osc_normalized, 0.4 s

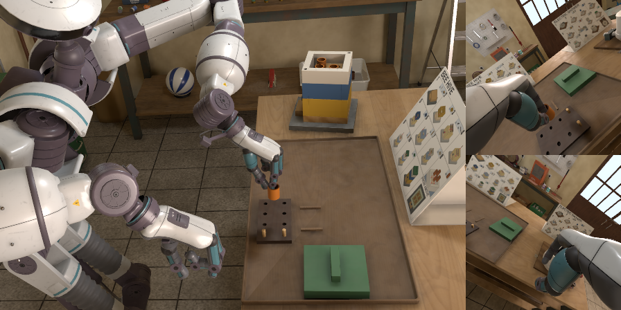R 396 -499 281, -1 0 -100, 99 -13 -1, 21, tips 21 29 153, 23 86 155, 9 55 93. L 564 -86 150, 9 -5 -100, -95 31 -10, 0, tips 21 -49 153, 25 -66 155, 9 -55 79. Base. Camera 516 -1236 1054, -3 82 -57, 99 -4 -10

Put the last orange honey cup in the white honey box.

[0.000, 0.000, 0.000, 0.000, 0.000, 0.000, 0.65, 0.000, 0.000, 0.000, 0.000, 0.000, 0.000, 0.000, 0.000, 0.000, 0.231, 0.475, 0.257, 0.003, -0.010, 0.183, 1.00, 0.000, 0.000, 0.000, 0.000, 0.000, 0.000, 0.000, 0.000, 0.000, 0.000, 0.000, 0.000]
